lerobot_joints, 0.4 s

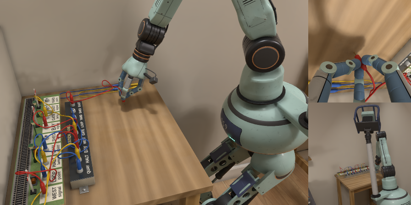R joints 25 13 131 73 15 -94, 400 -150 50, 41 0 -91, 91 1 41, 6, tips 0 -6 143, 12 6 149, -12 6 149. Torso joints 193. Base. Camera 557 744 612, -24 -80 -55, -96 29 0
{"j1.pos": 25.0, "j2.pos": 12.6, "j3.pos": 130.9, "j4.pos": 73.2, "j5.pos": 14.6, "j6.pos": -94.1, "grip.pos": 4, "thumb_x.pos": 0.0, "thumb_y.pos": -6.1, "thumb_z.pos": 143.4, "index_x.pos": 12.3, "index_y.pos": 5.6, "index_z.pos": 148.8, "middle_x.pos": -12.3, "middle_y.pos": 5.7, "middle_z.pos": 148.9, "t1.pos": 193.4, "forward.pos": 0.0, "left.pos": 0.0, "turn_left.pos": 0.0}

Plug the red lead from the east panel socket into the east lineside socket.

{"j1.pos": 26.9, "j2.pos": 13.0, "j3.pos": 136.3, "j4.pos": 114.8, "j5.pos": 19.2, "j6.pos": -136.8, "grip.pos": 2, "thumb_x.pos": 0.0, "thumb_y.pos": -6.1, "thumb_z.pos": 143.4, "index_x.pos": 10.0, "index_y.pos": 5.1, "index_z.pos": 147.4, "middle_x.pos": -9.9, "middle_y.pos": 5.1, "middle_z.pos": 147.5, "t1.pos": 193.4, "forward.pos": -0.1, "left.pos": 0.0, "turn_left.pos": 0.0}
